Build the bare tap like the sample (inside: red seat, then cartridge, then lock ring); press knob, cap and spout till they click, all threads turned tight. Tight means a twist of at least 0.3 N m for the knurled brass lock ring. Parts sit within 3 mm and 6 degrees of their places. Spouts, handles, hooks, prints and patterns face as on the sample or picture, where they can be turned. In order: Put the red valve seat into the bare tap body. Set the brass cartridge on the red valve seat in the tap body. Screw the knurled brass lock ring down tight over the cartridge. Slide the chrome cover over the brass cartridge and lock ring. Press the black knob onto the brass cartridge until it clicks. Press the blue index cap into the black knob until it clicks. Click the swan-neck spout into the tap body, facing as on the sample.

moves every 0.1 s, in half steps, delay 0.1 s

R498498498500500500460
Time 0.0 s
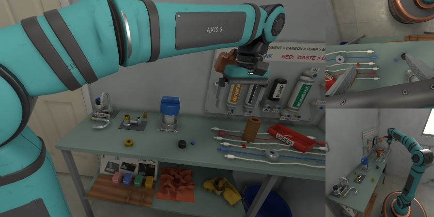C528 R560555358500600500400500495110

R502504502500494500460
R510516508498484500460
R522532514498472500464
R532544520496462500500
R536552524496456498500
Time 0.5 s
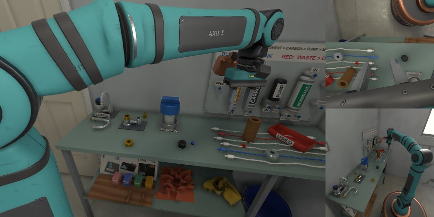C528 R563558360500600499401500485042

R538554526494454498500
R538556528494454498500
R540556529494454498500
R540556529496452496500
R538556526496452496500
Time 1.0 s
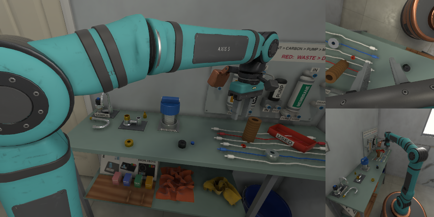C528 R570568365502600495409500458042

R538556528496452496500
R540556529496452496500
R542556529496454496500
R540556529496454496500
R540556529498454496500
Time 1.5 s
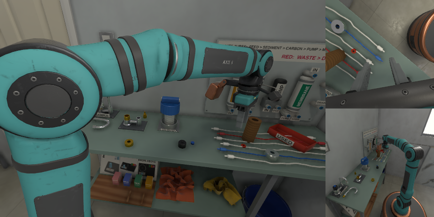C528 R579582372507600494431500427042

R540556530498452496500
R540556530498452494500
R540556530498452494500
R540556530498452494500
R540554529498452494500
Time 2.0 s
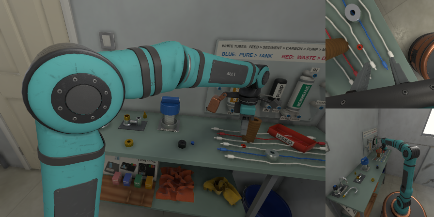C528 R588594379512599495460500409042

R540554530498452494500
R540554530500454494500
R540554530500454494500
R540556530500454494500
R540556530500452494500
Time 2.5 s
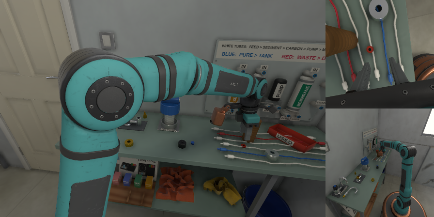C528 R596606385517599499492500400042

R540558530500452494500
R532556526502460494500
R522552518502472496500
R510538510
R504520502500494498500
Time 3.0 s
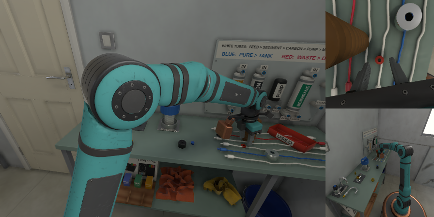C528 R603618391520598504520500402042

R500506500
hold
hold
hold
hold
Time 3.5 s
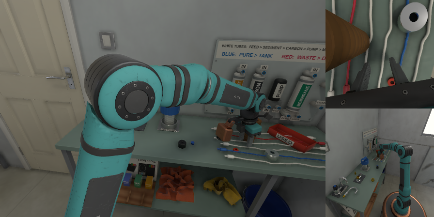C528 R604620391520598504522500402042

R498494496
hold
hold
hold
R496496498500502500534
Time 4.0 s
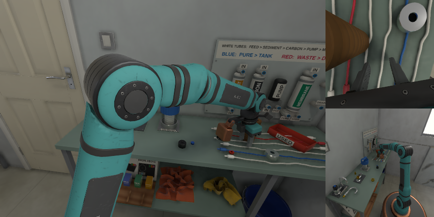C528 R604619391520598504522500402042

R490494492500508502500
R480490484500518506500
R468486474500530508500
R458484467500538510500
R450484461500542512500
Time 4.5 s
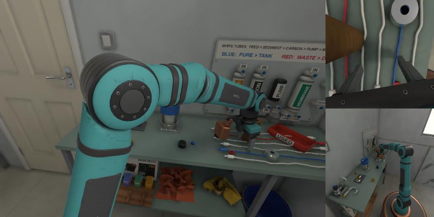C528 R601618388518598502511500401076

R443488457500542514500
R439490453500542514500
R435492453502542512500
R441494457502544512500
R448496465502544512500
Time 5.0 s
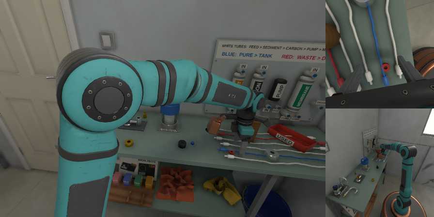C528 R589617380509600499481500402076

R458498473504544514500
R466502480504542512500
R474512484504532510500
R482522490504522506500
R492520494
